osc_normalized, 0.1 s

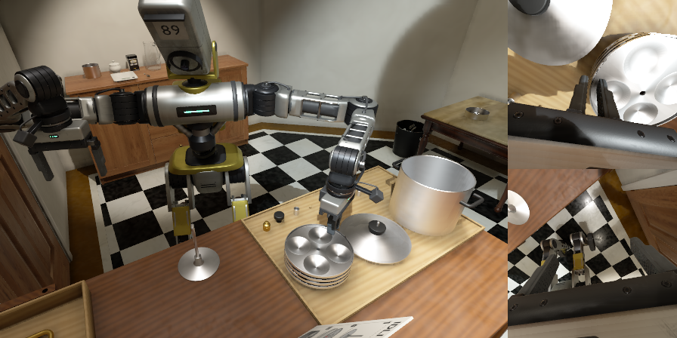R 340 -280 258, 0 0 -100, 0 -100 0, 110. L 426 340 72, 0 0 -100, 70 -71 0, 16. Base. Camera 968 60 638, -83 11 -55, 14 99 -2

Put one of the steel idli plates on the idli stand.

[0.000, 0.000, 0.000, 0.000, 0.000, 0.000, -1.00, 0.000, 0.000, 0.000, 0.000, 0.000, 0.000, 1.00, 0.000, 0.000, 0.000]
